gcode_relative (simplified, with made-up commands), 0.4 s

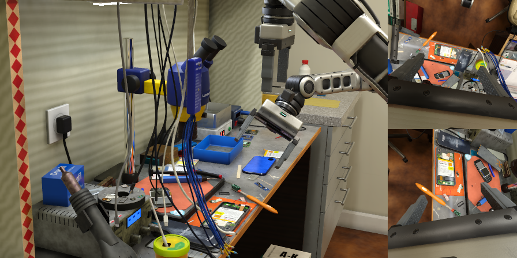R 469 -101 136, 31 66 -69, 85 13 50, 110. L 400 53 343, 0 0 -100, 0 100 0, 110. Camera 119 1156 552, 37 -89 -27, -92 -39 2

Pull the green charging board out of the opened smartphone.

T1 G91 G1 X-41.3 Y7.5 Z-20.7 A-2.2 B18.9 C-5.7 S110.0
